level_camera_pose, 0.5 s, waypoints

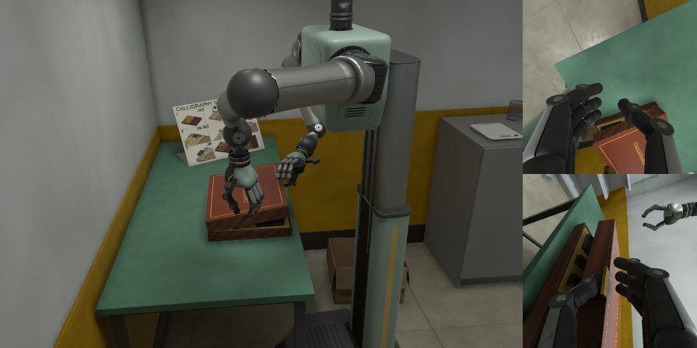R 64 725 1490, -43 24 -87, -24 -96 -15, 15, tips 0 -17 145, 23 15 147, 0 15 146, -23 15 147. L -76 626 1094, 1 100 0, -92 1 39, 24, tips 0 21 145, 23 -19 147, 0 -20 146, -23 -19 147. Base. Camera 858, -2 42 91, 100 4 0
R516681622457524413476404485015t500500500i500500500m500500500r500500500 L481656524501600500408501539024t500500500i500500500m500500500r500500500 B500500500

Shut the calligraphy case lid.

R518690622453524415483403482013t500502500 L481656524501600500408501539023
